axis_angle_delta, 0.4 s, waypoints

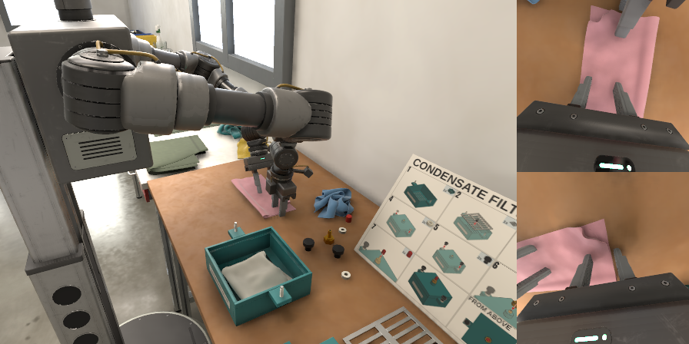R 500 -39 835, 0 10 -100, 2 -100 -10, 39. L 514 84 837, 0 -47 -88, -100 1 0, 40. Base. Camera 81 -813 1454, 36 80 -48, 91 -41 0

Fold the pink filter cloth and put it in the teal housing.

right position: 0.0 0.4 -0.2; rotation: 0.48 0.23 0.85 0.5; gripper: 3.0
left position: 0.0 0.1 -0.3; rotation: 0.29 0.95 -0.13 0.4
base: 0.0 0.0 0.0
